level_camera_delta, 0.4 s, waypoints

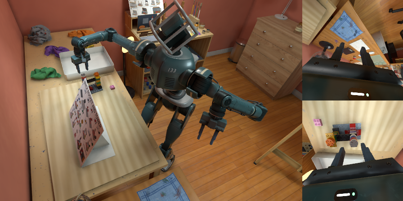R -408 823 1087, -4 100 4, -73 0 -69, 50. L 312 754 514, -21 88 -42, 90 0 -44, 50. Base. Camera 1037, 5 71 71, 100 -7 0

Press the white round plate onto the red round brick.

R525470490509444515500 L500500500 B500500500
